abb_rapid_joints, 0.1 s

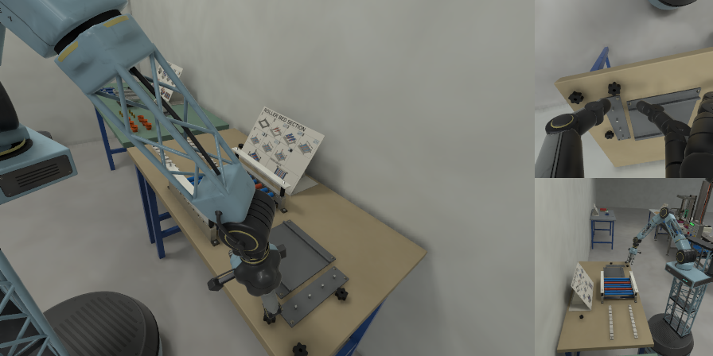R joints 98 49 24 103 -11 25 -128, 239 -673 960, 24 -6 -97, 57 82 9, 42, tips 0 -34 176, 30 124 157, 0 31 178, -30 124 157. Torso joints 650. Base. Camera -107 -816 1519, 76 37 -53, 49 -87 10
MoveAbsJ [98.3,49.4,24.2,102.7,-11.3,25.5,-127.7], vmax, fine, tool0;
g_MoveTo 41.9;
Set_thumb [0.0,-33.9,176.1];
Set_index [30.3,124.3,157.4];
Set_middle [0.0,31.3,178.4];
Set_ring [-30.3,124.4,156.9];
Set_torso [650.5];
Set_base [0.0,0.0,0.0];

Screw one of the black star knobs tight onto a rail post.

MoveAbsJ [98.2,52.2,23.5,99.9,-12.1,24.8,-128.2], vmax, fine, tool0;
g_MoveTo 41.8;
Set_thumb [0.0,-33.8,176.1];
Set_index [30.3,124.6,157.3];
Set_middle [0.0,31.2,178.5];
Set_ring [-30.3,124.5,156.8];
